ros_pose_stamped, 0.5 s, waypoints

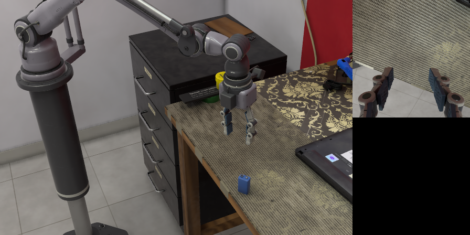R 623 -59 108, 3 5 -100, 93 -36 1, 56. Camera 870 -961 796, -35 75 -56, 92 38 -6
pose: {position: {x: 0.6225, y: -0.0590, z: 0.1076}, orientation: {x: -0.823, y: -0.567, z: -0.027, w: 0.010}}
gripper: {position: 0.0556}

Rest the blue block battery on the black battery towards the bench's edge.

pose: {position: {x: 0.6612, y: -0.1483, z: 0.0940}, orientation: {x: -0.778, y: -0.629, z: -0.004, w: -0.001}}
